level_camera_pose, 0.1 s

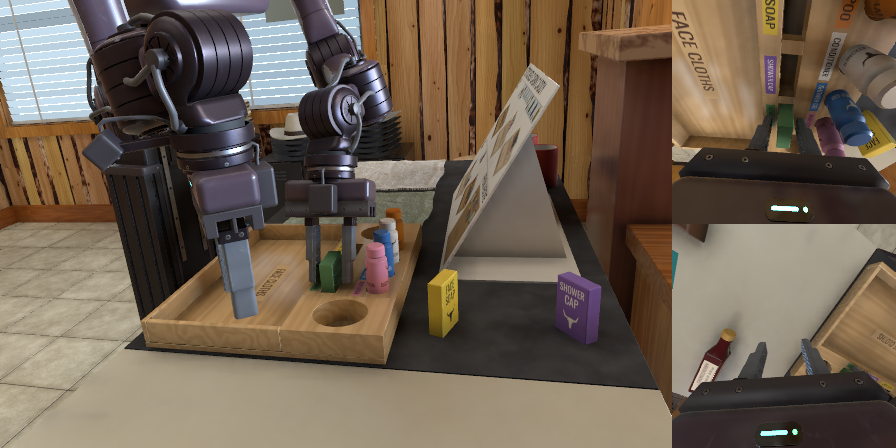R -110 209 445, 0 100 0, -34 0 94, 49. L -33 285 634, -9 94 -33, 96 -1 -26, 34. Base. Camera 341, -3 33 95, 100 9 0
R472552361500600500466500594049 L492571409491594467596499474034 B500500500

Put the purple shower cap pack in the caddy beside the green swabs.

R473552361 L492570408
